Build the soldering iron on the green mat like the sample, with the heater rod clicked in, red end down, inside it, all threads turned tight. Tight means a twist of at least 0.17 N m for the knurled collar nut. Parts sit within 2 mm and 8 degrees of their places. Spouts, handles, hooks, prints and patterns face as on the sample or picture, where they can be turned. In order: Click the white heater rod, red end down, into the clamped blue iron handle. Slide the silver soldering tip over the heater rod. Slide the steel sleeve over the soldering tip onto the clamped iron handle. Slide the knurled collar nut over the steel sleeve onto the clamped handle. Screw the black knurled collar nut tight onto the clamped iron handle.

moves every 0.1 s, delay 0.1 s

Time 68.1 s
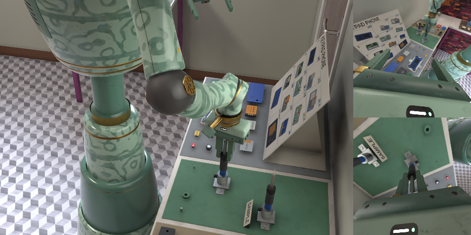C538 R533713481499600500416499554020e498622429 L532663604528541413404513476110e449628631

R500500500500555500500e475514512
R500500500500556500500
R500500500500556500500
R500500500500555500500
R500500500500555500500
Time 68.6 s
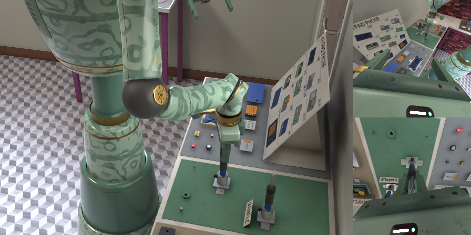C538 R533713481499600500492499600020e485630436 L532663604528541413404513476110e449628631

R500500500500556500500
R500500500500556500500
R500500500500556500500
R500500500500555500500
R500500500500555500500
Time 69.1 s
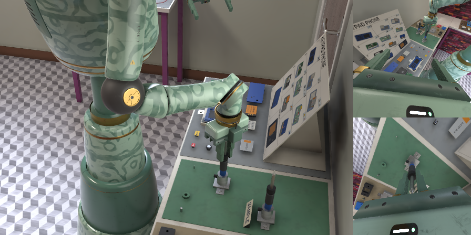C538 R534713482500600500581500558020e472637450 L532663604528541413404513476110e449628631

R500500500500555500500
R500499500500555500500
R500500500500554500500
R500500500500544500500e497503529
R500499500500533500500e500501512
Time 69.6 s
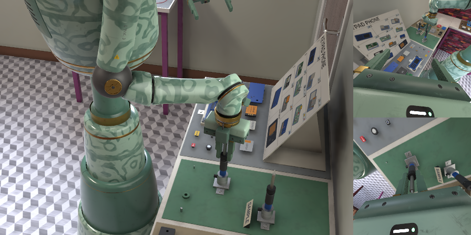C538 R534713482500600500588500452020e464642473 L532663604528541413404513476110e449628631

R500499500500518500500
hold
R500499500500501500500
hold
R500499500500500500512
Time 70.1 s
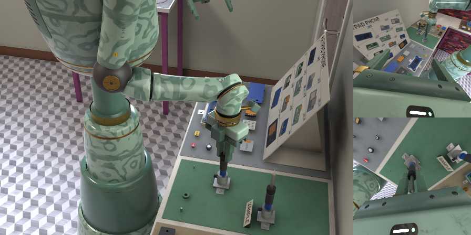C538 R534713482500600500569500427020e464642476 L532663604528541413404513476110e449628631

hold
hold
hold
R500500500500498500500
R500500500500488500500e501500497
R499500500500476500500e500500497
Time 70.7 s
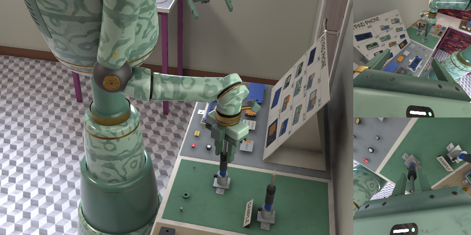C538 R534712482500600500569500427032e464642476 L532663604528541413404513476110e449628631

R499500499500462500500e501500493
R500500500500452500500
R500500500500447500500
R500500499500446500500
R500500499500446501500e514492458
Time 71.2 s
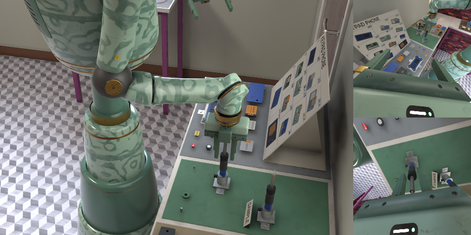C538 R534713482500600500598500481032e465641468 L532663605528541413404513476110e449628631

R499500500500447501500
R500499500501447500500
R500499500501447500500
R500500500500446500500
R500500500500446501500
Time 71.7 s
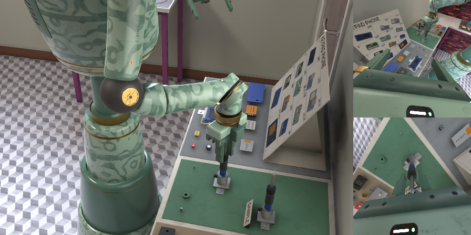C538 R534713482500600500570500571032e473636448 L532663604528541413404513476110e449628631

R500500500501447501500
R500499500501447500500
R500499500500447500500
R500499500500447500500
R500500500500447500500
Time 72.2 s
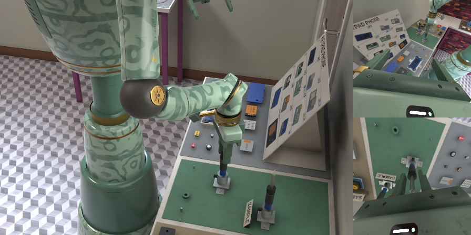C538 R533713481500600500478500598032e486629435 L532663604528541413404513476110e449628631

R500500500500448500500
R500500500500447501500
R500499500500446501500
R500499500500447500500
R500499500500448500500
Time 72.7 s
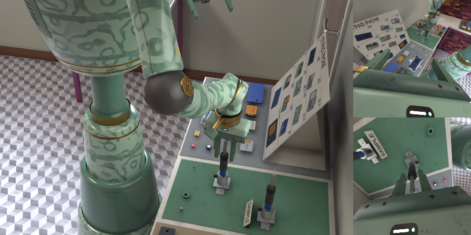C538 R533713481499600500404499527032e499622429 L532663604528541413404513476110e449628631

R500500500500456500500
R499500500500468500500
R499500500501483500500
hold
R500499500500499500500
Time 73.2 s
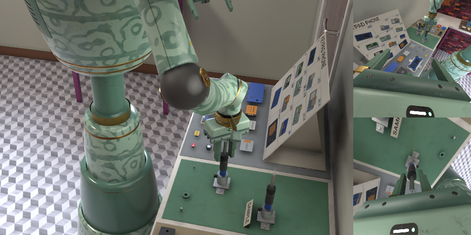C538 R533713481499600500408499461032e506618427 L532663604528541413404513476110e449628631

R500499500500500500468
hold
hold
hold
R500500500500502500500
